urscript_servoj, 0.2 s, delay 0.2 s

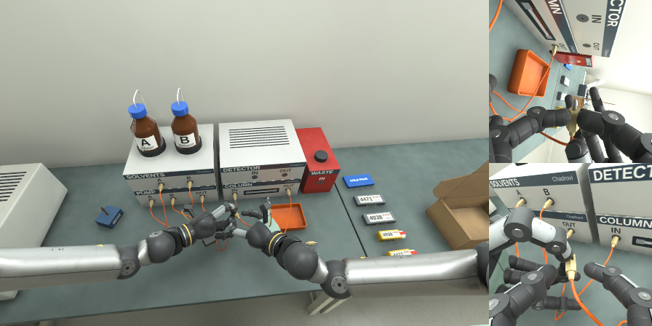R joints 35 48 -96 122 34 -34 142, 468 -26 177, 73 53 -43, 49 -85 -21, 26, tips 0 -23 145, 23 102 129, 0 21 146, -23 102 129. L joints 55 45 -114 105 26 -1 -126, 489 -13 165, 47 -84 -26, 13 -23 96, 5, tips 0 15 129, 23 -78 145, 0 -8 131, -23 -77 145. Torso joints 854. Base. Camera 133 -8 798, 66 -6 -75, -10 -100 0
servoj([0.6054, 0.8396, -1.6798, 2.1258, 0.5933, -0.5992, 2.4808]) # right
rq_move(202) # right
set_thumb([0.000, -0.023, 0.145]) # right
set_index([0.023, 0.102, 0.129]) # right
set_middle([0.000, 0.021, 0.146]) # right
set_ring([-0.023, 0.102, 0.129]) # right
servoj([0.9574, 0.7819, -1.9826, 1.8305, 0.4611, -0.0223, -2.2027]) # left
rq_move(245) # left
set_thumb([0.000, 0.015, 0.129]) # left
set_index([0.023, -0.078, 0.145]) # left
set_middle([0.000, -0.008, 0.131]) # left
set_ring([-0.023, -0.077, 0.145]) # left
set_torso([0.854])
set_base([0.000, 0.000, 0.0000])

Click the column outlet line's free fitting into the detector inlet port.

servoj([0.6120, 0.8243, -1.6717, 2.1045, 0.5760, -0.6030, 2.4938]) # right
rq_move(231) # right
set_thumb([0.000, -0.015, 0.145]) # right
set_middle([0.000, 0.013, 0.146]) # right
servoj([0.9574, 0.7824, -1.9829, 1.8316, 0.4614, -0.0224, -2.2035]) # left
rq_move(255) # left
set_thumb([0.000, 0.009, 0.126]) # left
set_middle([0.000, 0.001, 0.125]) # left
set_base([0.000, 0.000, 0.0003])
